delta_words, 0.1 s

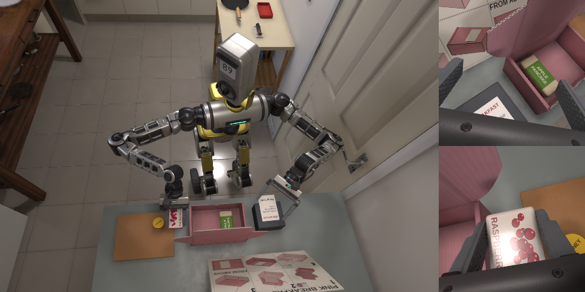R -108 1035 240, 5 71 -70, -100 0 -7, 55. L 262 947 286, -51 61 -61, -77 0 64, 110. Base. Camera 2018, 5 86 50, 100 -6 0

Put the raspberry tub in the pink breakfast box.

R right 57 down 2 near 3 ccw 1 close 10 L right 0 B500500500
